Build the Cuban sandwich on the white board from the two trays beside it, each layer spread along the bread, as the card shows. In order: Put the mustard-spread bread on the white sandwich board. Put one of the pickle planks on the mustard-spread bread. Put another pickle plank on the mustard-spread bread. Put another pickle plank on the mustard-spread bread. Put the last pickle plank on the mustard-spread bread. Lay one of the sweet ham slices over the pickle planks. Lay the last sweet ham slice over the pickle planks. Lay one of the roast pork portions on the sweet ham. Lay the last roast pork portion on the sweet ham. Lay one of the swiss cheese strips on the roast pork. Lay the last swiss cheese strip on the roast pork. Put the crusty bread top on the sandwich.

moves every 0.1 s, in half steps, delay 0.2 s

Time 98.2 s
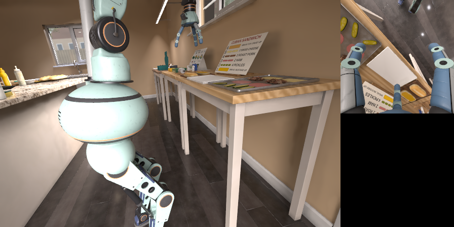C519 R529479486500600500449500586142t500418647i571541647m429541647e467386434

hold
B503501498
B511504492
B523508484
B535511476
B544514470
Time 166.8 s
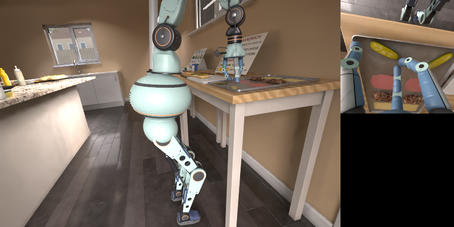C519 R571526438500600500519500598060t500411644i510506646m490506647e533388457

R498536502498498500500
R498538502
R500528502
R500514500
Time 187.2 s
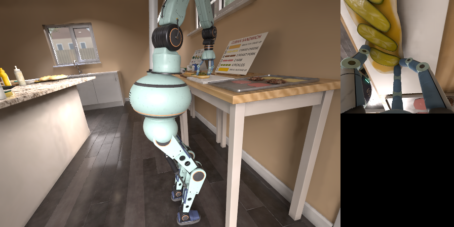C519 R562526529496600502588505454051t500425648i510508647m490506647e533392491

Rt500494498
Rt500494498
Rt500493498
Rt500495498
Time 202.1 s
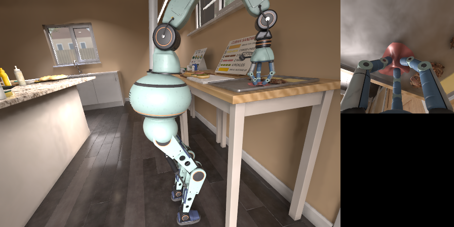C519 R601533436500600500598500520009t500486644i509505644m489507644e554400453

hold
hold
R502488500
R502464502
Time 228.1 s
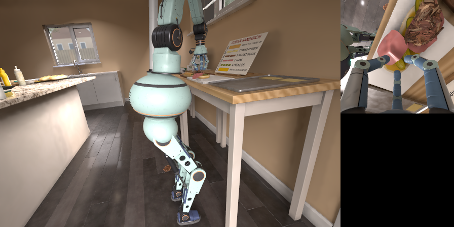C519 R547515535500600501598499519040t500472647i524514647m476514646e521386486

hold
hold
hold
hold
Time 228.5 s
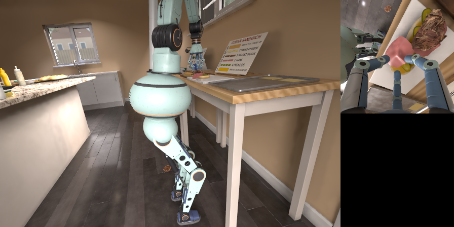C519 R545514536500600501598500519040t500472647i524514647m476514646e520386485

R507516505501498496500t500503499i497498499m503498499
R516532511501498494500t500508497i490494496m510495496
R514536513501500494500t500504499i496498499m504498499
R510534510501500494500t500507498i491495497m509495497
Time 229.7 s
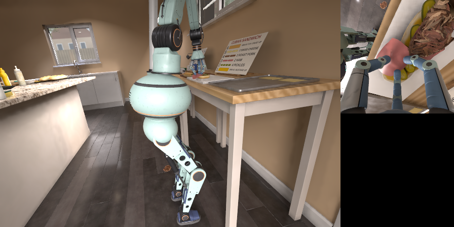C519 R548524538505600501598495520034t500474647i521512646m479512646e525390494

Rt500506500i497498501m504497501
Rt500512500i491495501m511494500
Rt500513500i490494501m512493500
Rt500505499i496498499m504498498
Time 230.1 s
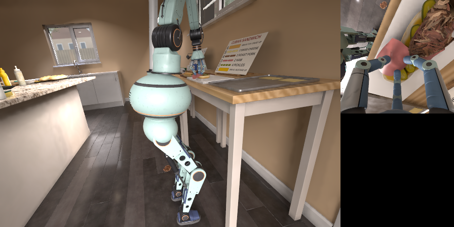C519 R548524538505600501598495520027t500479647i519511647m481511648e525390494

Rt500507497i491495495m510494495
Rt500511495i485492492m516491492
Rt500513494i483490491m518490490
Rm514492492
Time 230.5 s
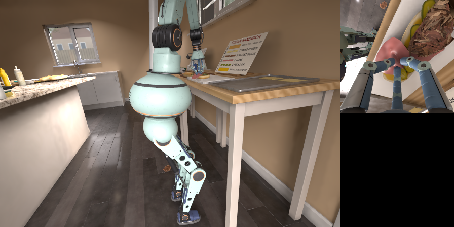C519 R548524538505600501598495520005t500490645i509505644m492505645e525390494

hold
hold
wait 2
R500490500500500502500
R504480501499500504500
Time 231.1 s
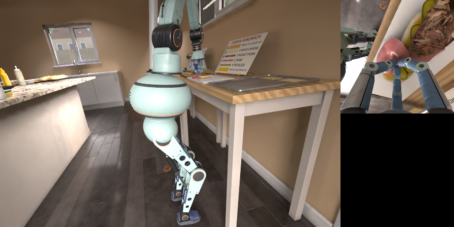C519 R548524538505600501598495520004t500490645i509504645m492504645e525390494

R513476498499500506500
R519480497499500506500
R527486497499500504500
R529492495
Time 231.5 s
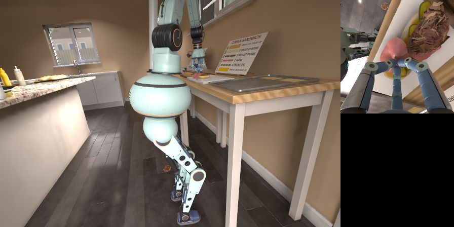C519 R550520538502600501598498520004t500490645i509504645m492504645e525389491

R531498495500500502500
R529504495
R521512498498500500500
R512516500
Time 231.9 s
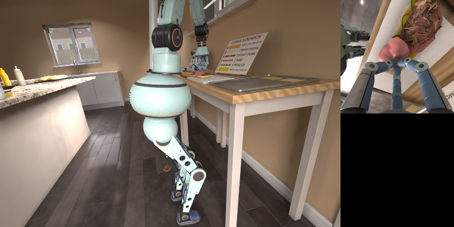C519 R556519537500600501598500520004t500490645i509504645m492504645e527389491

R504512499
hold
R500500500
hold
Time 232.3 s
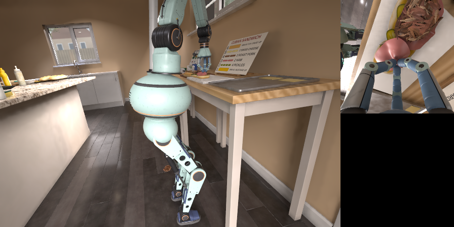C519 R558521536500600500598500520004t500490645i509504645m492504645e529391492

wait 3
Rt500508496i490495494m511495493
Rt500496499i501502498m498502498
Rt500482501i515509501m485510501
Rt500478502i519512502m480512502
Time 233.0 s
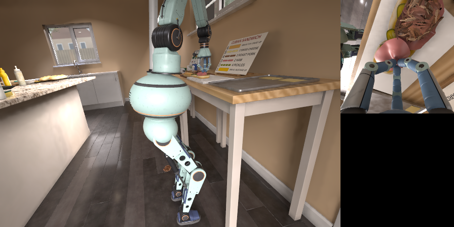C519 R558521536500600500598500520007t500487645i510505644m491505644e529391492

Rt500483502i517510503m482511503
Ri509505501m491506501
Rt500498500
Rm499500500
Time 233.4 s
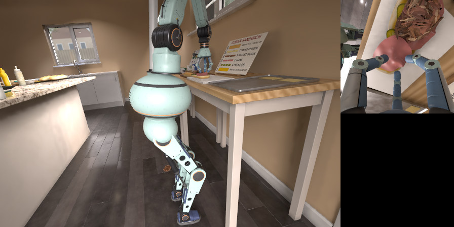C519 R558521536500600500598500520049t500467647i528516646m472516647e529391492

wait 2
R500488500
R500476500
R500458500
R500444500
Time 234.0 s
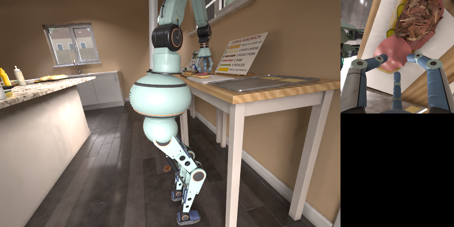C519 R558520536500600500598500520050t500467647i529516646m471516647e528390491

R500444500
R500454500
R500474500
hold
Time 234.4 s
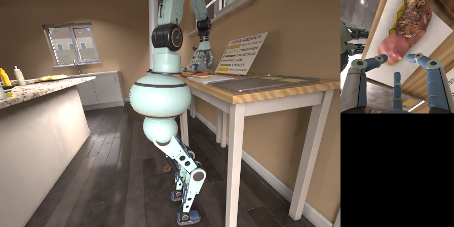C519 R558507536500600500598500520050t500467647i529516646m471516647e522386484

hold
hold
hold
B496502500
B487509500
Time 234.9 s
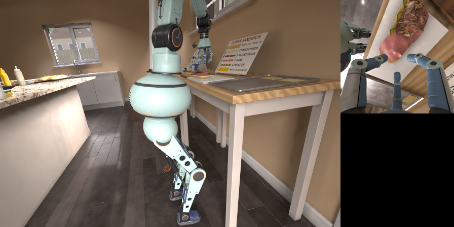C519 R558506536500600500598500520050t500467647i529516646m471516647e522386484

B474517500
B464524500
B459527500
R498498502 B462525500
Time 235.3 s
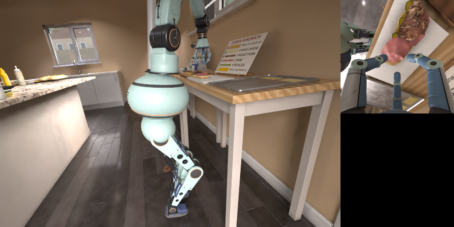C519 R551507539499600500598501520050t500467647i529516646m471516647e511386488

B471519500
B484511500
B495504501
B500503506
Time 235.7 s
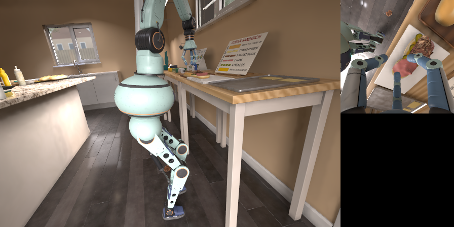C519 R532506547500600500598500520050t500467647i529516646m471516647e497386494

B499507513
B496513520
B493518526
B492522531
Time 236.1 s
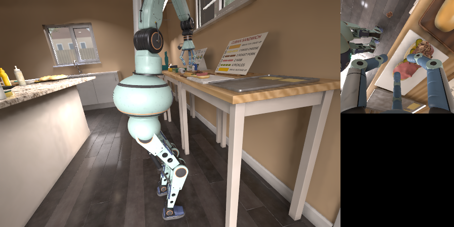C519 R531506550500600500597500522050t500467647i529516646m471516647e495386498

B490525536
B489528541
B488531546
B487534550
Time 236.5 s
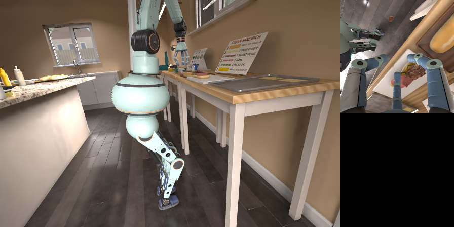C519 R517506564500600500595500532050t500467647i529516646m471516647e486386509

B487535552
B486536554
B485537555
B486536554
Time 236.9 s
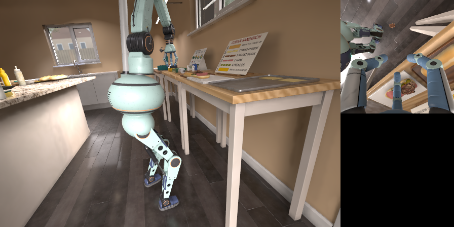C519 R494506582500600500589500546050t500467647i529516646m471516647e471386523

B486536553
B486535551
B487533549
B488531547
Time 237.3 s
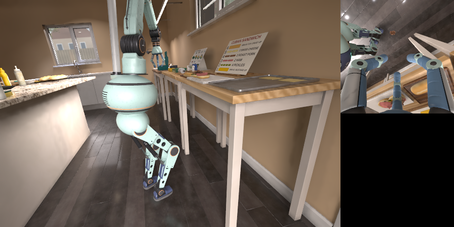C519 R463506599500600500579500562050t500467647i529516646m471516647e454386536

B489528543
B491525538
B492522533
B493519527
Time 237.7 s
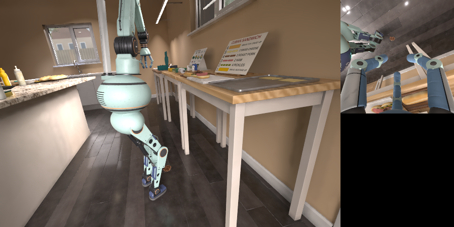C519 R441506607500600500571500571050t500467647i529516646m471516647e439386543

B495514521
B497510515
B498505508
hold
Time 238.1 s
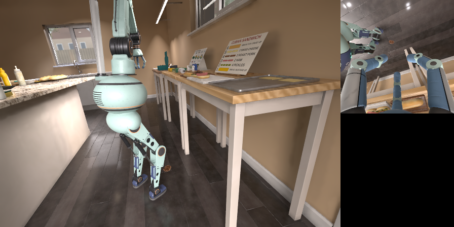C519 R426506610500600500565500576050t500467647i529516646m471516647e430386547

hold
hold
R500504500
R498514500e500514500
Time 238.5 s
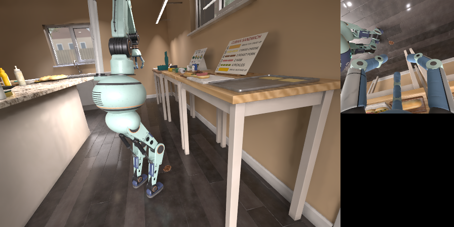C519 R425506610500600500564500576050t500467647i529516646m471516647e430386547

R498524498e501526496
R496530497e501538494
R498532498500500500500e501542492
R500542500e503546496
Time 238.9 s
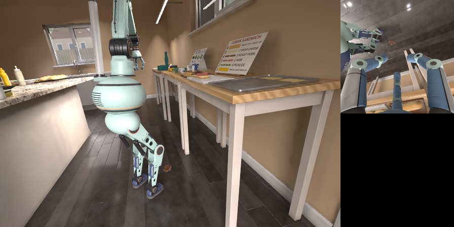C519 R425511610500600500564500576050t500467647i529516646m471516647e430391546

R502550502e502548502
R502548502e502546502
R502542500e502544498
R500538500e501542496
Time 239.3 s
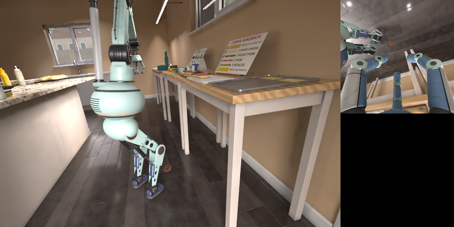C519 R425520610500600499564501577050t500467647i529516646m471516647e430401547

R500542502e502542500
R500540502e502542500
R500540500e502540500
R500538500e502538500
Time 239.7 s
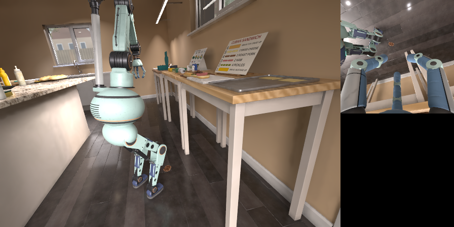C519 R425531610500600499564501576050t500467647i529516646m471516647e431410547

R502542500e504540503
R502540502e504540501
R500542500e504542503
R500542500e504542501
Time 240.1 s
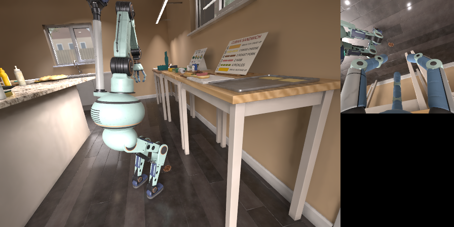C519 R425538610500600499564501576050t500467647i529516646m471516647e431419547

R500544500e506542501
R500542500e506542501
R500540502e506542501
R502544502e508544501
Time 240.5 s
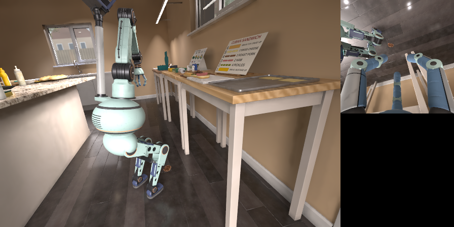C519 R425549610500600499564500577050t500467647i529516646m471516647e432428547

R502544500e508544501
R500538500e509542497
R500540500e508544499
R500542500e510544500
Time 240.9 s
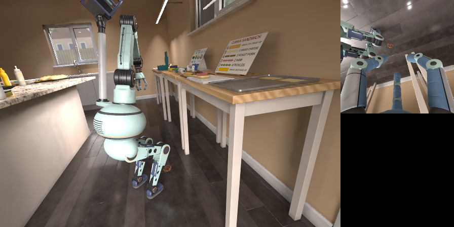C519 R426557611500600499564500576050t500467647i529516646m471516647e434438547

R500540500e508542499
R500538500e508540499
R500538500e508540499
R500538500e508538499
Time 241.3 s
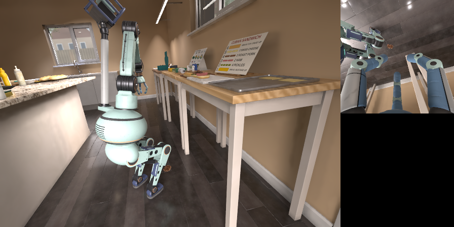C519 R426567611500600499564500576050t500467647i529516646m471516647e436447547

R498536500e506536499
R498530500e505532497
R500522498e503524496
R500514498
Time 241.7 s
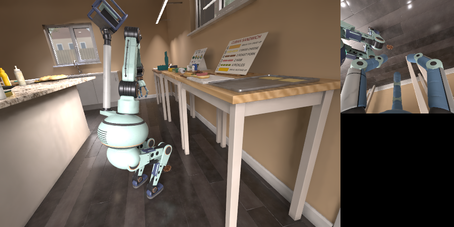C519 R425574611500600500564500576050t500467647i529516646m471516647e438455547

hold
hold
R500502500
hold
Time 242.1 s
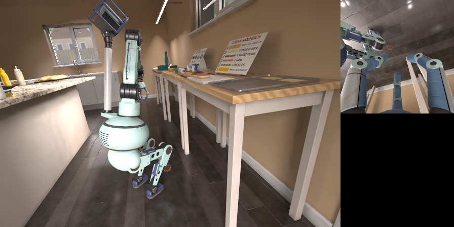C519 R425576610500600500564500576050t500467647i529516646m471516647e438456547

hold
B498500501
B489500501
B474500500
B461500500
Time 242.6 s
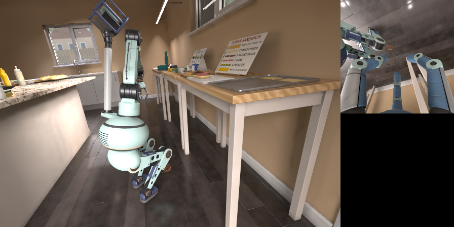C519 R424576608500600499564501577050t500467647i529516646m471516647e437457546

B457500500
B464500500
B480500500
hold
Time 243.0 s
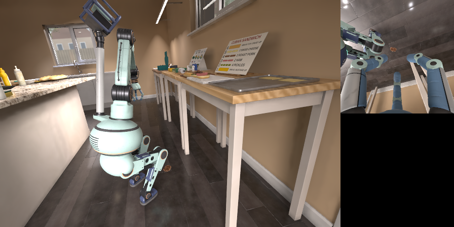C519 R412576595500600500564500577050t500467647i529516646m471516647e426456533

hold
hold
hold
hold
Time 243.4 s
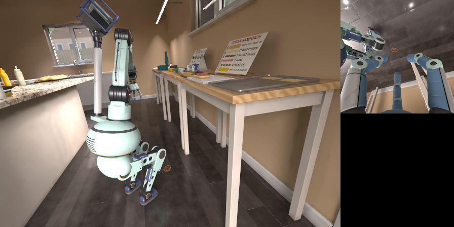C519 R413576595500600499564500577050t500467647i529516646m471516647e425457532

R504502501500502500500t500499500i501501500m499501500
R517514505500508500500t500487500i511507500m489507500
R535530510500518500500t500482500i515509500m484509500
R552546515500528500500
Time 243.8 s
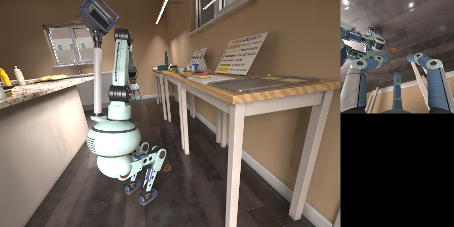C519 R414577596500600499566500575057t500463647i532518646m469518647e425457533

R566556518500534500500
R573562521500538498500
R573562521500538498500m499501500
R576568517502538498500
